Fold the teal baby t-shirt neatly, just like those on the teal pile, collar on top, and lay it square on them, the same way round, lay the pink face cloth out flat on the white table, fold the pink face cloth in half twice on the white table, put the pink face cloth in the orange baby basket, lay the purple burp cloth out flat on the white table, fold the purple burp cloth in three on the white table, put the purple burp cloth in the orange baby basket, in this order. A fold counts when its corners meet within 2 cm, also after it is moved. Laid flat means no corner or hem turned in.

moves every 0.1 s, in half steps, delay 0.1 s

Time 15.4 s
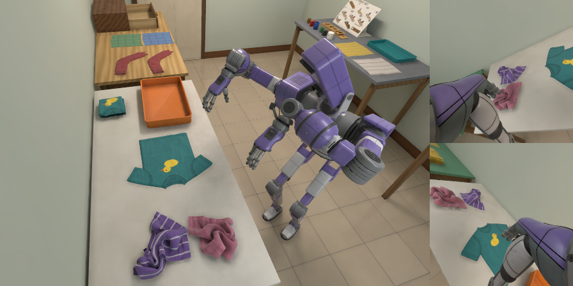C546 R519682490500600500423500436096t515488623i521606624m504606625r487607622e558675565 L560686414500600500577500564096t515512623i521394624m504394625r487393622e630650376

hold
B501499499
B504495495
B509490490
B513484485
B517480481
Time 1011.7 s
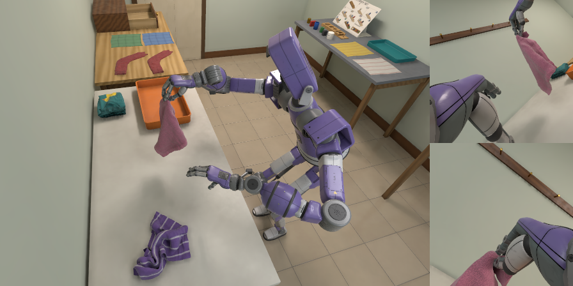C546 R463660469436575481429433478000t516534624i522550626m504550627r487547622e525687542 L503713404432571519569570481096t515512623i521394624m504394626r487393622e618696357

R500500500499500502500
hold
hold
hold
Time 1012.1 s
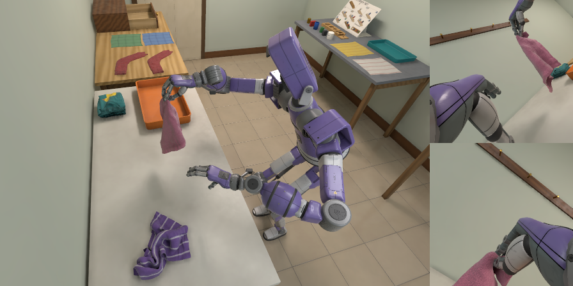C546 R463660469436574481429433479000t516534624i522550626m504550627r487547622e525687542 L503713405432571519569570481096t515512623i521394624m504394626r487393622e618696357

hold
hold
hold
hold
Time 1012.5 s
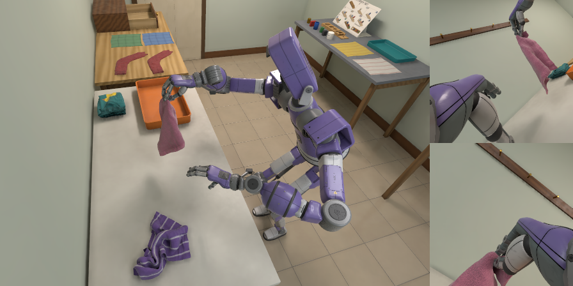C546 R463660469436574481429433479000t516534624i522550626m504550627r487547622e525687542 L503713405432571519569570481096t515512623i521394624m504394626r487393622e618696357

hold
hold
hold
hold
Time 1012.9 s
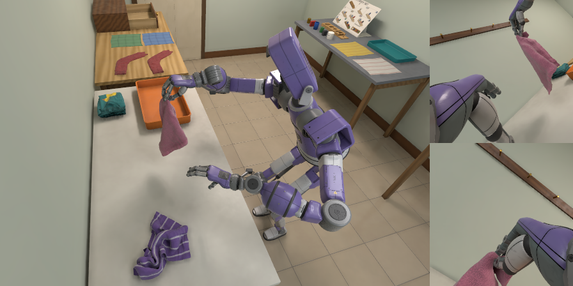C546 R463660469436574481429433479000t516534624i522550626m504550627r487547622e525687542 L503713405432571519569570481096t515512623i521394624m504394626r487393622e618696357

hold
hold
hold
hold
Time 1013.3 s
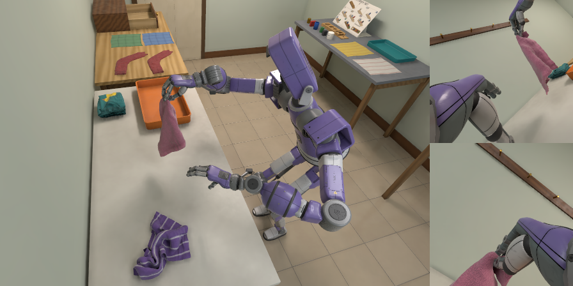C546 R463660469436574481429433479000t516534624i522550626m504550627r487547622e525687542 L503713405432571519569570481096t515512623i521394624m504394626r487393622e618696357

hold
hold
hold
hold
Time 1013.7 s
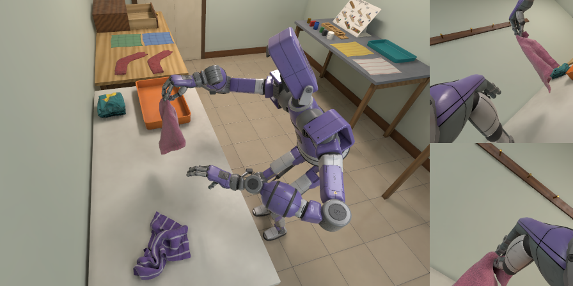C546 R463660469436574481429433479000t516534624i522550626m504550627r487547622e525687542 L503713405432571519569570481096t515512623i521394624m504394626r487393622e618696357

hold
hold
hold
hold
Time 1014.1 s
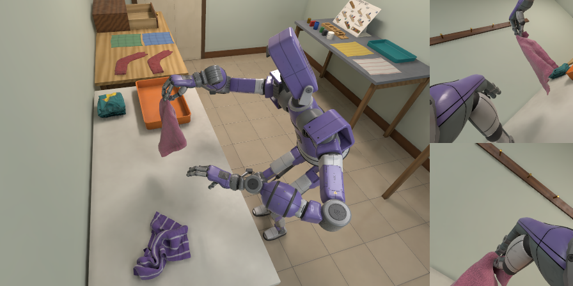C546 R463660469436574481429433479000t516534624i522550626m504550627r487547622e525687542 L503713405432571519569570481096t515512623i521394624m504394626r487393622e618696357

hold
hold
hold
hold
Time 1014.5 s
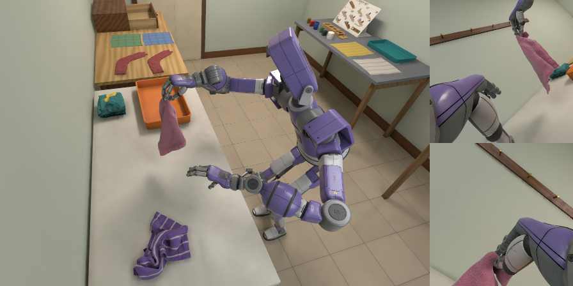C546 R463660469436574481429433479000t516534624i522550626m504550627r487547622e525687542 L503713405432571519569570481096t515512623i521394624m504394626r487393622e618696357

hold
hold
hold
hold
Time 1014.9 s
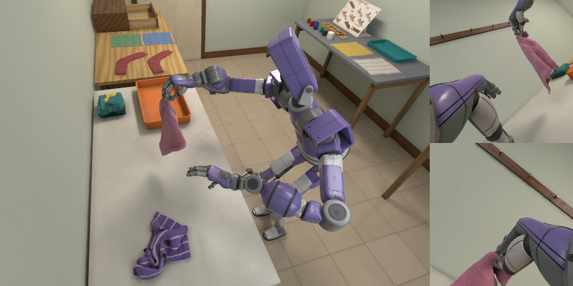C546 R463660469436574481429433479000t516534624i522550626m504550627r487547622e525687542 L503713405432571519569570481096t515512623i521394624m504394626r487393622e618696357

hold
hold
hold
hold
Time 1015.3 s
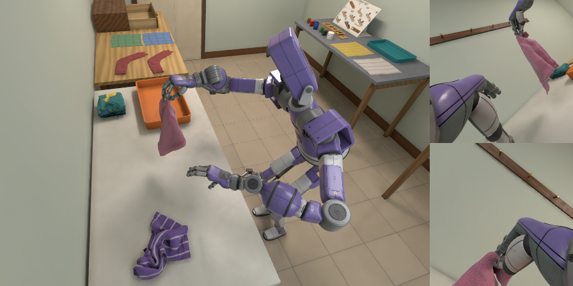C546 R463660469436574481429433479000t516534624i522550626m504550627r487547622e525687542 L503713405432571519569570481096t515512623i521394624m504394626r487393622e618696357

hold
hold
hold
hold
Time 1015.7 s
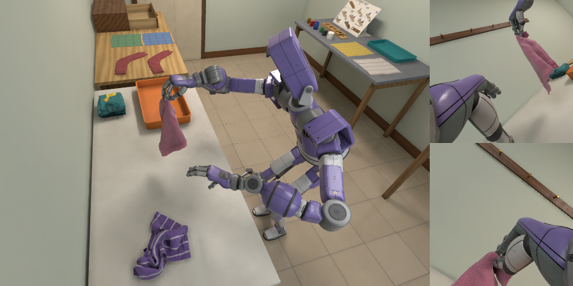C546 R463660469436574481429433479000t516534624i522550626m504550627r487547622e525687542 L503713405432571519569570481096t515512623i521394624m504394626r487393622e618696357

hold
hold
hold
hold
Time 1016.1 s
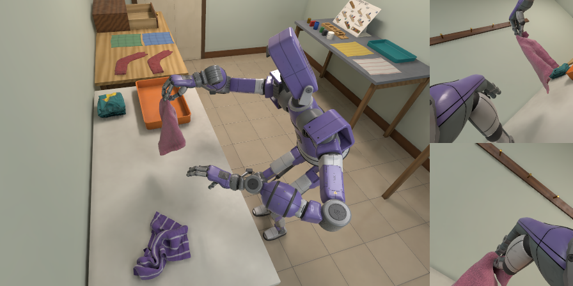C546 R463660469436574481429433479000t516534624i522550626m504550627r487547622e525687542 L503713405432571519569570481096t515512623i521394624m504394626r487393622e618696357

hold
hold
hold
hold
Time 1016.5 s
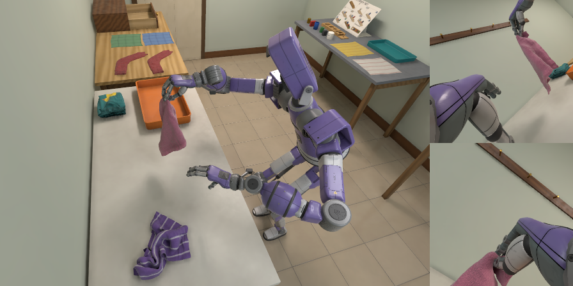C546 R463660469436574481429433479000t516534624i522550626m504550627r487547622e525687542 L503713405432571519569570481096t515512623i521394624m504394626r487393622e618696357

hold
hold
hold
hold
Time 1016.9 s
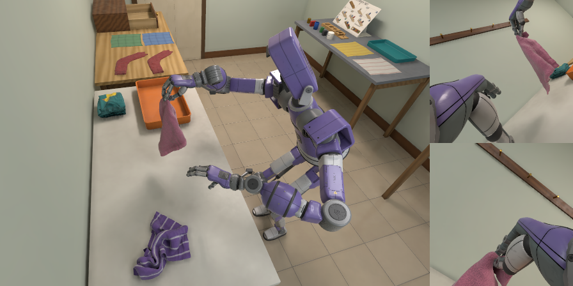C546 R463660469436574481429433479000t516534624i522550626m504550627r487547622e525687542 L503713405432571519569570481096t515512623i521394624m504394626r487393622e618696357

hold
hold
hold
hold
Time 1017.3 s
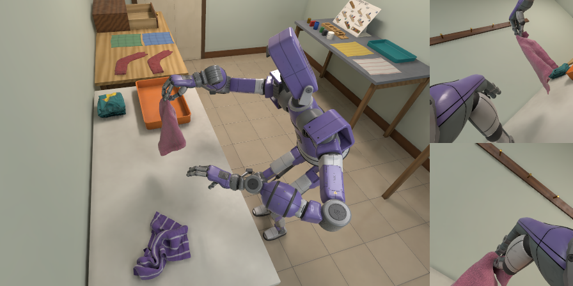C546 R463660469436574481429433479000t516534624i522550626m504550627r487547622e525687542 L503713405432571519569570481096t515512623i521394624m504394626r487393622e618696357

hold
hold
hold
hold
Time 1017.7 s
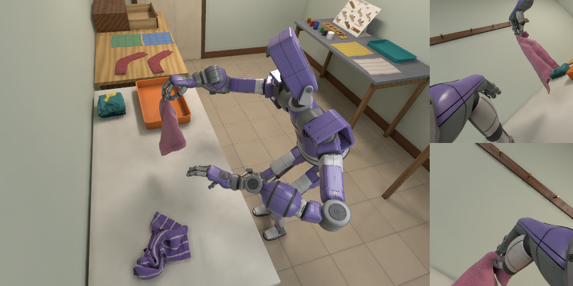C546 R463660469436574481429433479000t516534624i522550626m504550627r487547622e525687542 L503713405432571519569570481096t515512623i521394624m504394626r487393622e618696357

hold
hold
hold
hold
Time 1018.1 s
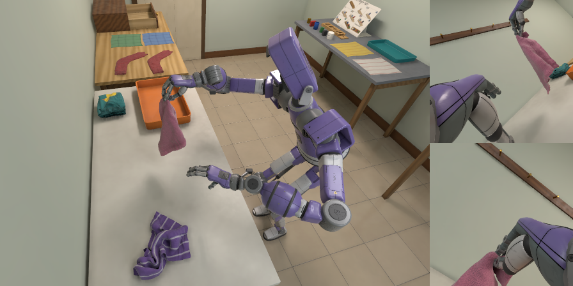C546 R463660469436574481429433479000t516534624i522550626m504550627r487547622e525687542 L503713405432571519569570481096t515512623i521394624m504394626r487393622e618696357

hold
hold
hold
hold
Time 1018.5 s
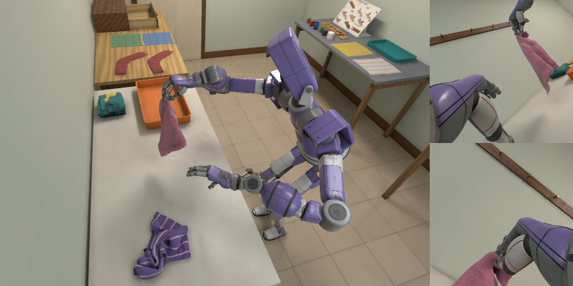C546 R463660469436574481429433479000t516534624i522550626m504550627r487547622e525687542 L503713405432571519569570481096t515512623i521394624m504394626r487393622e618696357

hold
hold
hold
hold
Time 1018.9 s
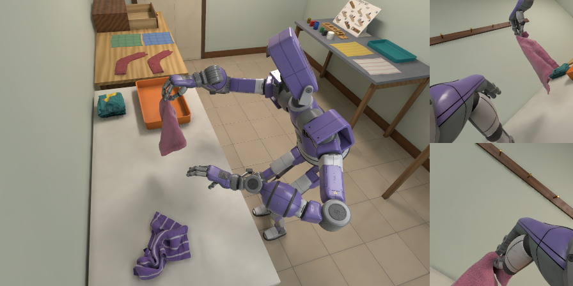C546 R463660469436574481429433479000t516534624i522550626m504550627r487547622e525687542 L503713405432571519569570481096t515512623i521394624m504394626r487393622e618696357

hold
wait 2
R504500493 L502502494
R509502487 L503502485499498497500
R515504477e496496488 L505502474497496493500
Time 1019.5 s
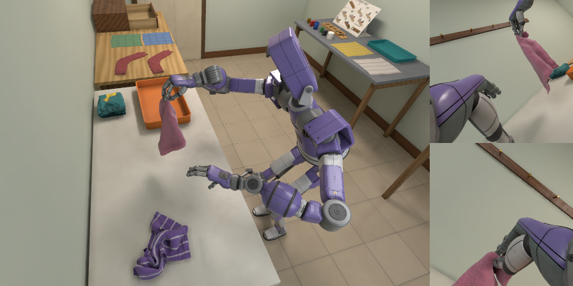C546 R463660468436574481429433479000t516534624i522550626m504550627r487547622e524687541 L503713404432571519569570481096t515512623i521394624m504394626r487393622e619695357

R521504468501500503500 L507500467497496491500
R528506461 L508502462498494489500
R530508457499500502500 L509502456497494486500
R531510456499500502500 L508504455497494486500
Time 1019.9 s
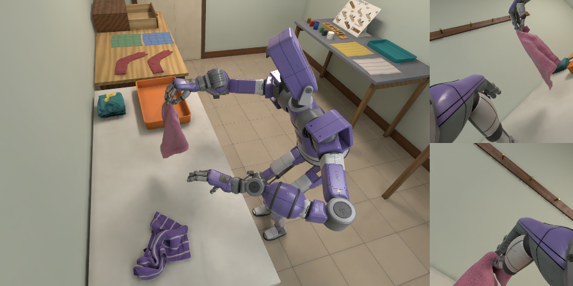C546 R468661462435573481430432479000t516534624i522550626m504550627r487547622e524687537 L504713398436575515573566482096t515512623i521394624m504394626r487393622e621690355

R533510457499500502500 L506502454497494486500
R533510457 L507504457497494486500
R533510457e497498467 L505504456497492486500
R533510457 L505504456497492486500
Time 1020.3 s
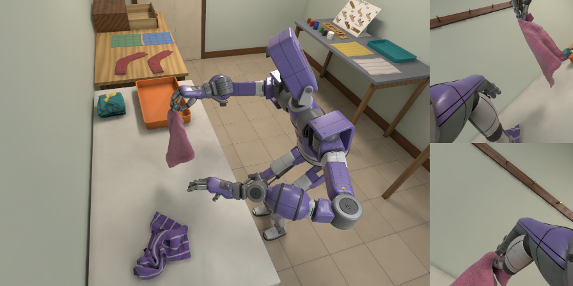C546 R474663453434573480430431479000t516534624i522550626m504550627r487547622e523688530 L506714388443582511580558484096t515512623i521394624m504394626r487393622e623684354

R533512460 L504504457497494486500
R534512458 L504504457499494487500
R534512458 L502504456499494487500e498480499
R533512460 L502506456499494487500e496484499
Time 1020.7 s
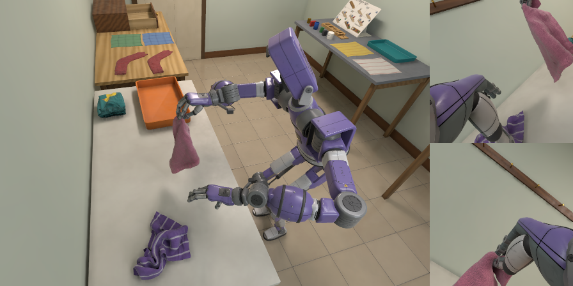C546 R481665444434573480430431479000t516534624i522550626m504550627r487547622e523688523 L507715379451587507586550487096t515512623i521394624m504394626r487393622e624681354

R535514461 L499502457498494489500
R537514462501500498500 L498506458498494489500
R536514464e505494463 L498504458498494489500
R533514464501500496500 L496504462499494490500
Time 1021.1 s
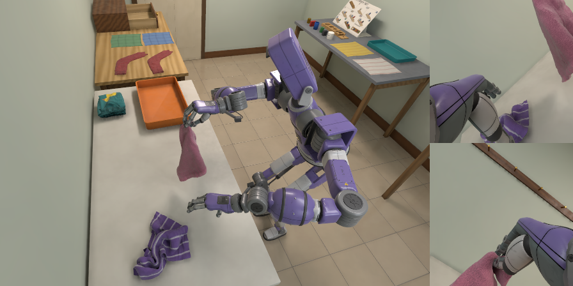C546 R489668436434573480430432479000t516534624i522550626m504550627r487547622e523689514 L507716370458591504590542491096t515512623i521394624m504394626r487393622e623679354

R529512471 L497504467499496490500
R521510478 L496504476500496493500
R515506484501500498500 L498502482499496494500
hold
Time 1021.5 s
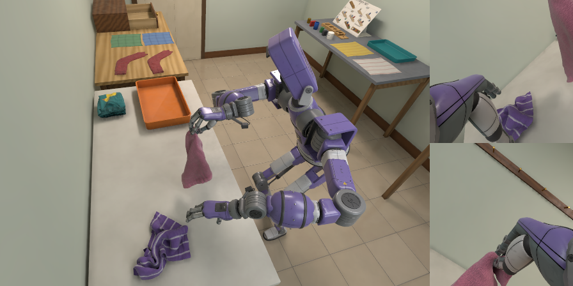C546 R495671430436574481429433479000t516534624i522550626m504550627r487547622e524689508 L507717363464593503593536494096t515512623i521394624m504394626r487393622e621678354

R504500498
hold
hold
hold
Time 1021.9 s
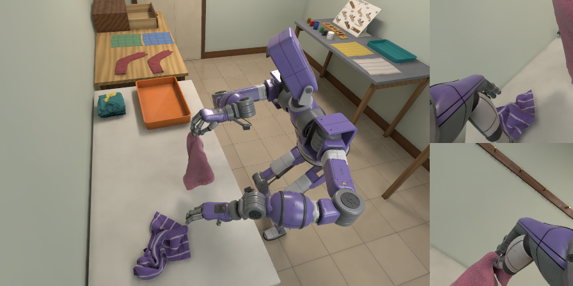C546 R496671429436575481428434479000t516534624i522550626m504550627r487547622e525689506 L507718362466594502594534494096t515512623i521394624m504394626r487393622e620678354

hold
hold
hold
hold
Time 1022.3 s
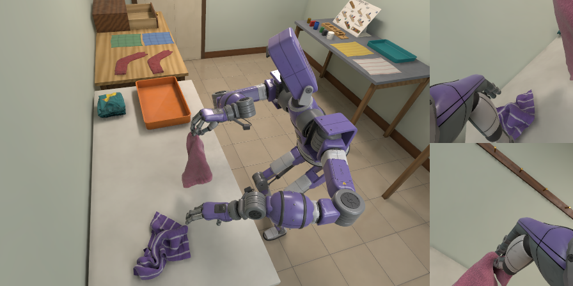C546 R496671429436575481428434479000t516534624i522550626m504550627r487547622e525689506 L507718362466594502594534494096t515512623i521394624m504394626r487393622e620678354

hold
hold
R496504507
R490510515500502500500
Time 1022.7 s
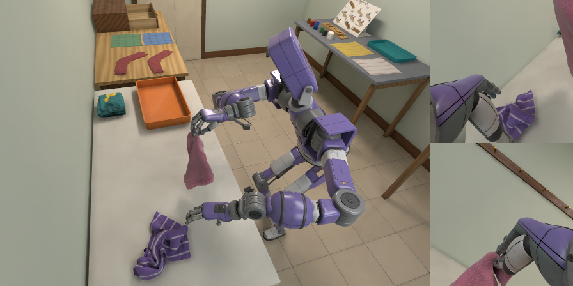C546 R496671429436575481428434479000t516534624i522550626m504550627r487547622e525689506 L507718362466594502594534494096t515512623i521394624m504394626r487393622e620678354

R484516528499504497500 L498502503
R480520537501504496500 L498502506499498497500
R473526545502506494500e496514543 L498502511
R471530548502506494500e496514550 L497502512499498497500
